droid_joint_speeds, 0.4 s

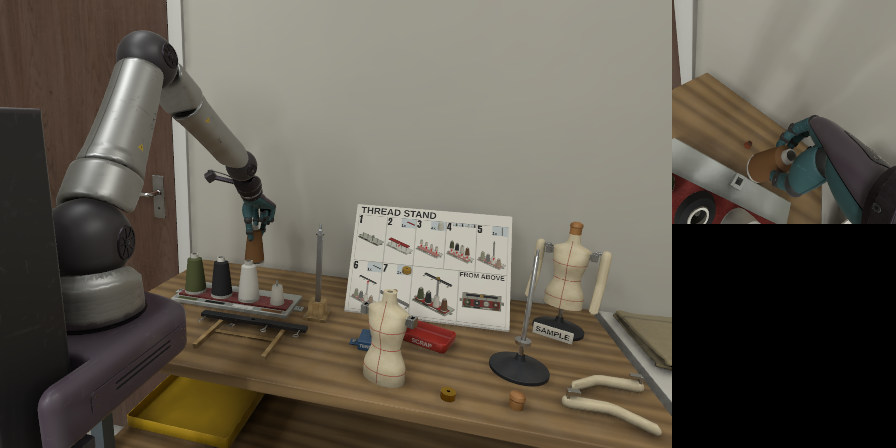R joints -14 42 -18 86 33 18 -24, 685 35 172, 0 0 -100, 100 1 0, 33, tips 15 22 124, 24 69 125, 6 70 125, -10 42 56, -22 41 51. Torso joints 711. Base. Camera -409 -461 507, 94 23 -24, 24 -97 5

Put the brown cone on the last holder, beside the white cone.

[0.49, -0.36, 0.28, 0.55, 0.07, -0.25, -0.33, 0.82, 0.000, 0.000, 0.000, 0.000, 0.000, 0.000, 0.000, 0.000, 0.000, 0.000, 0.000, 0.000, 0.000, 0.000, 0.000, 0.000, 0.000, 0.000, 0.000]
